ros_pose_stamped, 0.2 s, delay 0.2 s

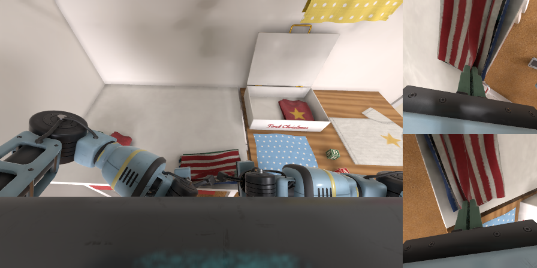R 359 -139 166, 50 3 -87, 86 6 50, 3. L 339 59 165, 51 3 -86, -86 -6 -51, 3. Base. Head 0 55. Camera 144 0 737, 57 0 -82, 0 -100 0
right_pose: {position: {x: 0.3588, y: -0.1389, z: 0.1660}, orientation: {x: 0.659, y: 0.707, z: 0.188, w: 0.177}}
right_gripper: {position: 0.0026}
left_pose: {position: {x: 0.3387, y: 0.0590, z: 0.1647}, orientation: {x: -0.706, y: 0.658, z: -0.181, w: 0.192}}
left_gripper: {position: 0.0027}
base: {forward: 0.0000, left: 0.0000, turn_left: 0.000}
head: {pan: 0.000, tilt: 0.959}

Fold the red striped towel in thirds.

right_pose: {position: {x: 0.3549, y: -0.1396, z: 0.1685}, orientation: {x: 0.666, y: 0.714, z: 0.156, w: 0.149}}
right_gripper: {position: 0.0216}
left_pose: {position: {x: 0.3348, y: 0.0596, z: 0.1676}, orientation: {x: -0.713, y: 0.666, z: -0.148, w: 0.162}}
left_gripper: {position: 0.0217}
base: {forward: 0.0001, left: 0.0001, turn_left: 0.000}
head: {pan: 0.000, tilt: 0.957}
